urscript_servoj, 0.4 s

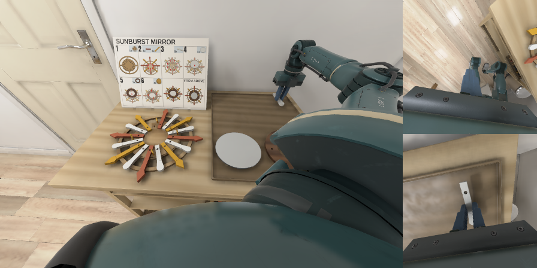R joints 82 87 -79 55 -92 92 5, 331 -713 839, 1 1 -100, -61 -80 -1, 13. L joints 135 63 -109 125 -61 96 -122, 328 247 975, -2 -1 -100, -3 -100 1, 0. Torso joints 261. Base. Head -37 46. Camera 94 -49 1190, 56 -42 -72, -61 -80 0
servoj([1.4374, 1.5179, -1.3792, 0.9557, -1.5998, 1.6091, 0.0883]) # right
rq_move(225) # right
servoj([2.3498, 1.1031, -1.9105, 2.1777, -1.0677, 1.6780, -2.1227]) # left
rq_move(255) # left
set_torso([0.261])
set_base([0.000, 0.000, 0.0000])
set_head([-0.6502, 0.7990])

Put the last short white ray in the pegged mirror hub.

servoj([1.4656, 1.5675, -1.3071, 1.3399, -1.6064, 1.7176, -0.0027]) # right
rq_move(255) # right
rq_move(254) # left
